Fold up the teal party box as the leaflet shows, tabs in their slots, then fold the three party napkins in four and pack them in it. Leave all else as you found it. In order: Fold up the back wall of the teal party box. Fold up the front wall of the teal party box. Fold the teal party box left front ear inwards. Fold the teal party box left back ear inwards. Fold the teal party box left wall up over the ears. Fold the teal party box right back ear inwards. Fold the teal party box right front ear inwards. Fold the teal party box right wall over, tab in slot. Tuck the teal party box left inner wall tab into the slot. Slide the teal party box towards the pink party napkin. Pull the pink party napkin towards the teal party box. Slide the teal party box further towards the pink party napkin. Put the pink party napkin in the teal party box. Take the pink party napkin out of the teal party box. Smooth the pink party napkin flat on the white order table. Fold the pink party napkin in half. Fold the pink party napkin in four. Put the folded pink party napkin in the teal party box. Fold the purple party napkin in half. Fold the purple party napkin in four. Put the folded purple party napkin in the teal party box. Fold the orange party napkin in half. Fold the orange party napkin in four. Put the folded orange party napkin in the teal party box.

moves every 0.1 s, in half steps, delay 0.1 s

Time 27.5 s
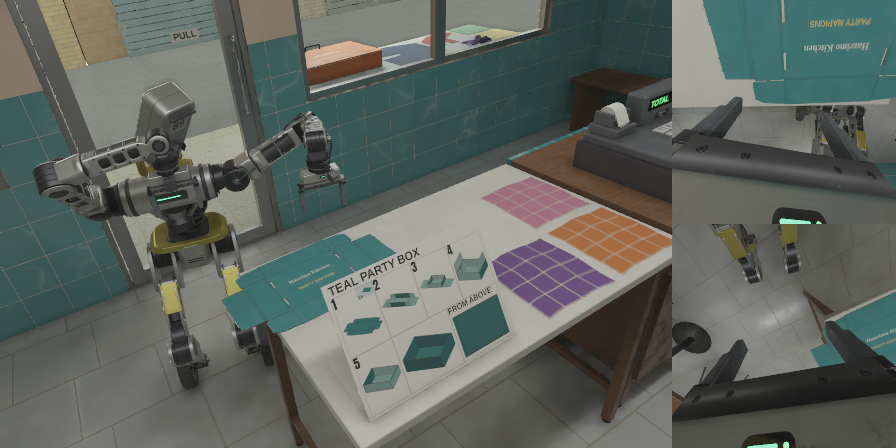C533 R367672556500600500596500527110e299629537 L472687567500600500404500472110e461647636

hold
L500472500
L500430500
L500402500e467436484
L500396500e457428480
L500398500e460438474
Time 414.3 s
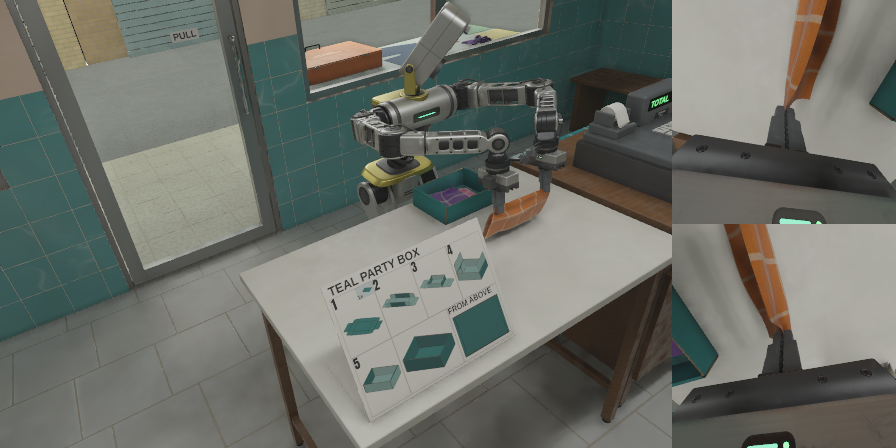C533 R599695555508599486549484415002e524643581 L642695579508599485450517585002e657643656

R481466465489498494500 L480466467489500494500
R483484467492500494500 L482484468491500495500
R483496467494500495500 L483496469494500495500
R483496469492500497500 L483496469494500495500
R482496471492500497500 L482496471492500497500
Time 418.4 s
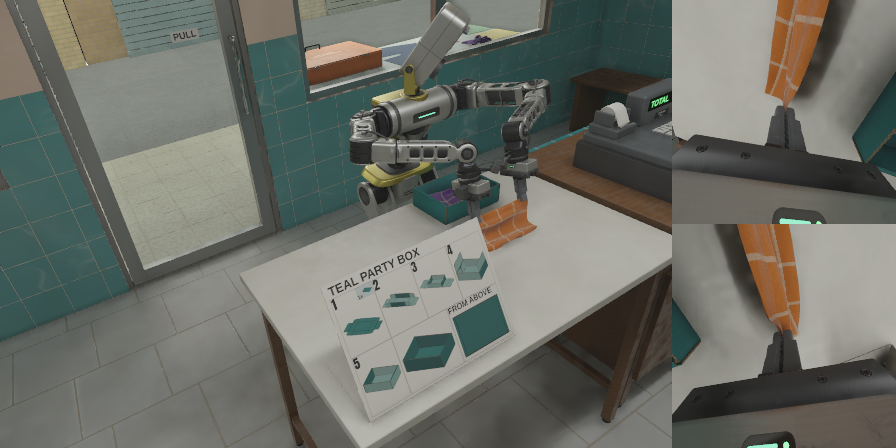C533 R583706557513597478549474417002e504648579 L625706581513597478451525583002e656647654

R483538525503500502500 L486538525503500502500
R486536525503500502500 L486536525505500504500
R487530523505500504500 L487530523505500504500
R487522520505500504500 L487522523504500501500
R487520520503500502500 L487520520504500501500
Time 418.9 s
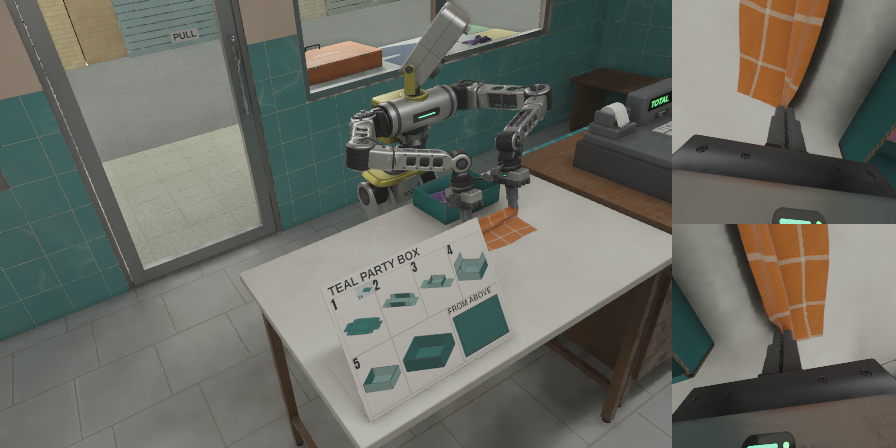C533 R579715563511598482550479416002e501652578 L621715588511598482450521584002e658651655

R487520520503500502500 L487518520503500502500
R487520520505500504500 L488518521505500504500
R488516519503500502511 L490518520503500502511
R492510514502500501500 L493512512
R496504505502500501524 L496504505502500501516
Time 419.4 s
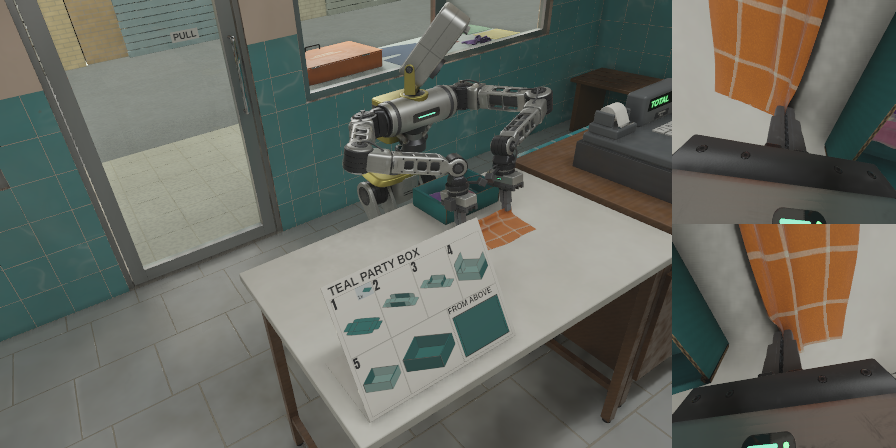C533 R576720568509598485550482415013e500653578 L618720594509598485450518585013e659653656

R499500502
R500500503 L499500502500500500500
R499498504 L498498503
R496498505 L496496505
R494496508 L494496511502500501500
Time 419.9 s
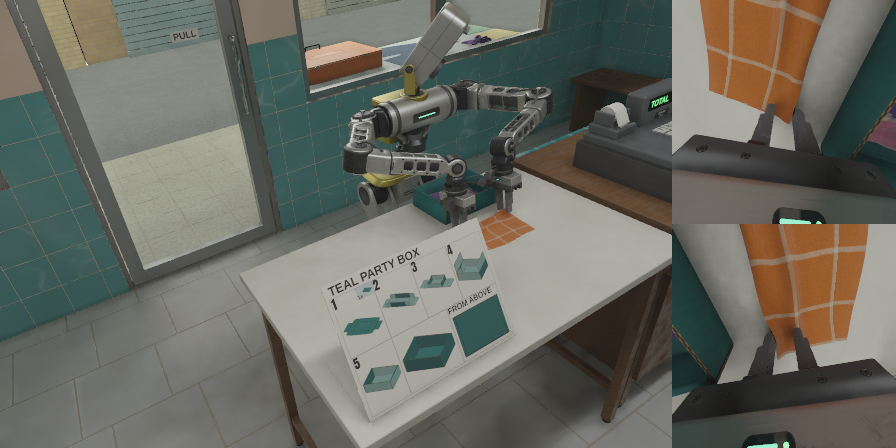C533 R575720569508599485550483415026e499653578 L617720594509598485450517585026e659653656

R491496515504500501500e493490502 L491496515503500502500e500490500
R490494520 L489496517504500501500
R489490517503500502500 L489490517504500501500
R494470511505500504500 L493470512505500504500
R499446504508500503500 L499446504506500505500
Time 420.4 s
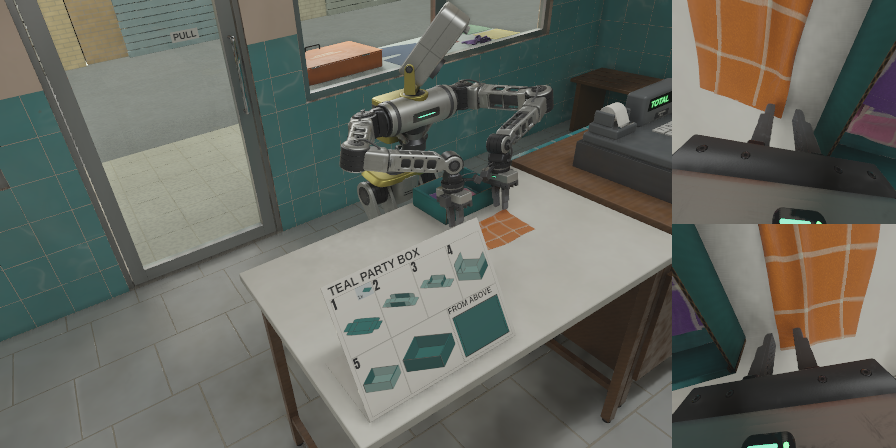C533 R572718573507599488550486415026e498651579 L615718598507599488450514585026e660651657

R500436500508500503500 L500436500508500503500
R500440497505502504503 L500438500505498504503
R505458494503514502500 L501458498500486503500
R511480489503528502500 L505480496498472503503
R514492485503534502500 L503490492496466505500
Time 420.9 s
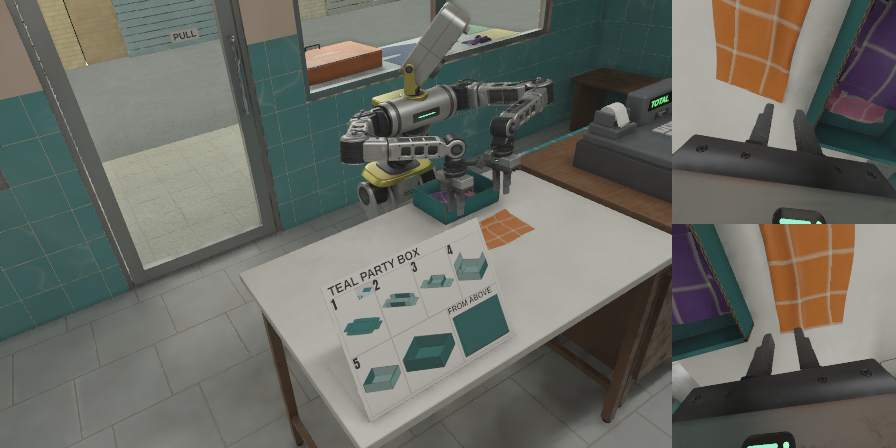C533 R573704573504600493544492411029e500646579 L615704598504600491443510582030e659646658

R512494484503534500503 L505490494495466504500e500492503
R512494484501534498500 L504490495495466504500e502486507
R512492484502534501503 L502490497495466504504
R514492485502534501500 L504490495495466504500
R513492487503536500500 L504492495495466504500
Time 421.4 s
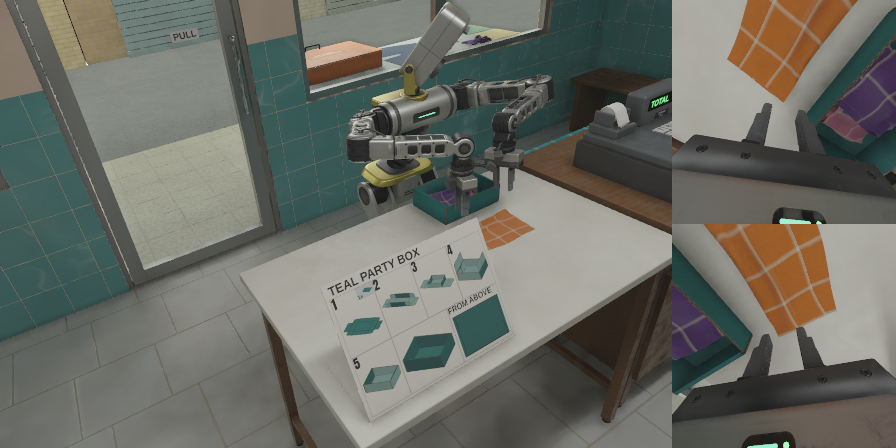C533 R577702568501600494514494401035e505645579 L616701597504599488420510559034e660643659

R511492486503536500500 L504490495495466504500
R512494484502534501504 L504490495495466504505
R514494485502534501500 L505490494495466504500
R513492487502534501500e520488503 L505490494495466504500
R511492486503534500500 L505490496495466504500
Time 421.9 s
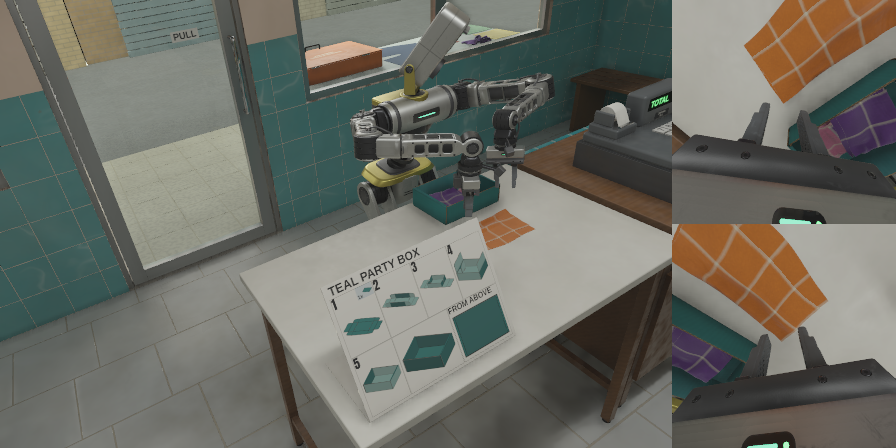C533 R580700564499600497480497402039e510643579 L617699595505599485405509530039e660642660

R512492484501534498504 L505490496495466504504
R514494485502534501500 L504490495495466504500
R514492485502534501500 L504490495495466504500e498484503
R514492485502534501500 L505490496495466504500e498484503
R511492486503534500505 L504490495495468504504
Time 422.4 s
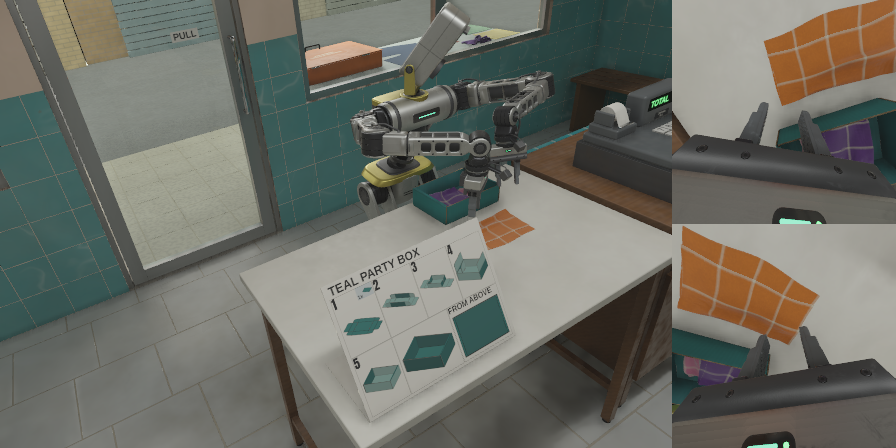C533 R584698560498600499450498413043e516642580 L618696594507598482400507498043e660639660

R511494486503534500500 L505490496495468504500
R514494485502534501500 L505490496495466504500
R514492485502534501500 L505490496495466504500
R514492485502534501504 L505490494495466504505
R514492485500534500500 L504490495495466504500
